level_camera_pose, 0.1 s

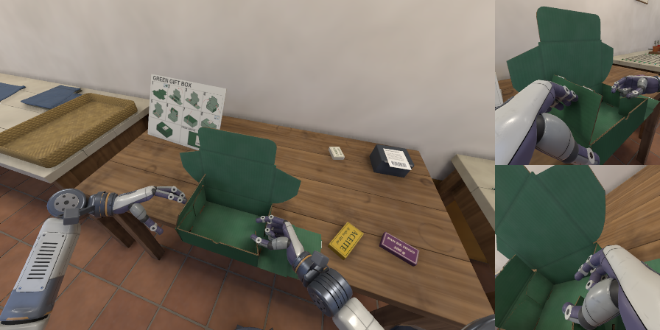R 30 521 264, -93 20 30, 31 3 95, 23, tips 15 21 124, 15 74 126, 6 44 75, -10 40 66, -21 39 59. L -216 474 279, 70 68 -22, -59 38 -71, 86, tips 15 0 126, 21 -101 126, 4 -102 125, -12 -101 122, -28 -100 105. Base. Head -7 45. Camera 603, 0 70 71, 100 0 0
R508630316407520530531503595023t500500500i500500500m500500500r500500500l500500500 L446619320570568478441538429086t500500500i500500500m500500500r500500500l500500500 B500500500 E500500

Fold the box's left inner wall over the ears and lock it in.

R508634316407521530531505595035t486493499i496508499m500501500 L448620321565574484434546441076t500492500i500504501m500503500r500501500l500501501
